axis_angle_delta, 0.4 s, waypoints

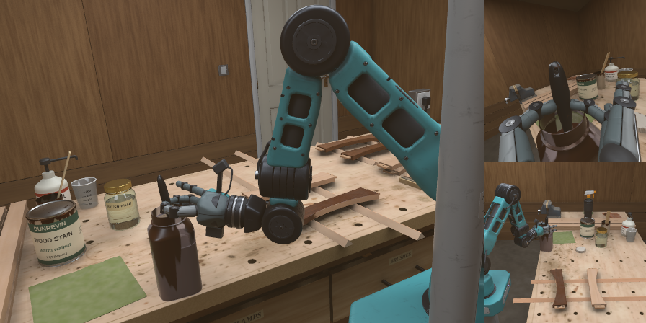R 352 431 184, 61 78 13, 79 -59 -15, 15, tips 0 -18 108, 19 74 118, 0 11 110, -19 65 122. Camera -331 564 456, 88 -39 -29, -43 -90 -9

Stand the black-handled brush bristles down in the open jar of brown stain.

position: 0.0 0.0 0.2; gripper: 1.7; thumb: 0.0 -0.1 0.0; index: 0.0 -0.1 0.0; middle: 0.0 0.1 0.1; ring: 0.0 -0.1 0.0
